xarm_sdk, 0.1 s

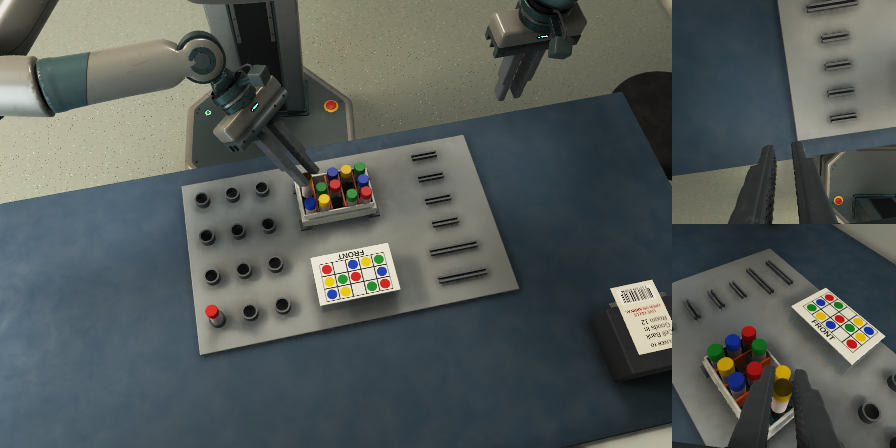R 553 127 928, 43 57 -70, 80 -60 0, 19. L 461 479 1013, 0 0 -100, 14 -99 0, 17. Base. Camera 1053 152 1791, -42 2 -91, 6 100 0
right.set_servo_cartesian([552.9, 126.8, 928.4, 179.8, -45.2, 53.4])
right.set_gripper_position(126)
left.set_servo_cartesian([461.1, 479.0, 1012.6, 179.8, 0.3, 8.2])
left.set_gripper_position(113)
base.move(0.0, 0.0, 0.0)

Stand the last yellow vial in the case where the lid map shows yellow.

right.set_servo_cartesian([553.4, 126.4, 924.9, 180.4, -45.4, 53.0])
right.set_gripper_position(0)
left.set_servo_cartesian([461.1, 478.7, 1012.8, 179.8, 0.3, 8.2])
